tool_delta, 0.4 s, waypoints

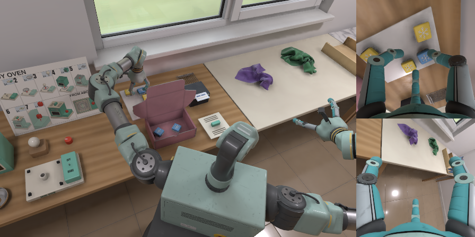R 590 668 574, 14 50 86, 98 -22 -3, 142, tips 0 -82 147, 71 41 147, -71 41 147. L -173 895 945, -9 99 13, -54 -16 82, 58, tips 0 37 147, 32 -19 147, -32 -19 147. Base. Camera 975, 5 77 64, 100 -6 0

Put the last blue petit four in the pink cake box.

R500500500500500500500 L460517512497499504499t500500500i500500500m500500500 B500500500
